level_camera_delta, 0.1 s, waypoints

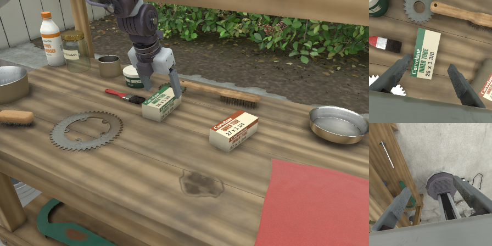R -233 336 128, 0 100 0, -46 0 -89, 104. L -59 370 754, 20 93 31, 87 -2 -49, 89. Camera 1310, 0 54 84, 100 -1 0

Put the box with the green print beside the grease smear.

R501500499500500500500 L488502512498498502500
